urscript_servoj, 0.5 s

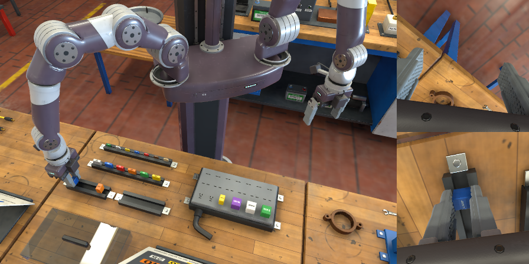R joints 70 52 23 85 0 20 -126, 202 -577 41, 0 0 -100, -83 56 0, 22. L joints 14 4 29 124 0 23 -14, 318 251 216, 0 0 -100, 0 100 0, 94. Torso joints 828. Base. Camera 816 -320 855, -64 20 -74, 29 96 0
servoj([1.2202, 0.9038, 0.4031, 1.4838, -0.0057, 0.3512, -2.1955]) # right
rq_move(196) # right
servoj([0.2415, 0.0702, 0.4985, 2.1648, -0.0005, 0.4092, -0.2408]) # left
rq_move(0) # left
set_torso([0.828])
set_base([0.000, 0.000, 0.0000])

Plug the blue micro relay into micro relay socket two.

servoj([1.2167, 0.8497, 0.3999, 1.5198, -0.0062, 0.3724, -2.1916]) # right
rq_move(255) # right
servoj([0.2433, 0.0707, 0.4987, 2.1644, 0.0004, 0.4089, -0.2436]) # left
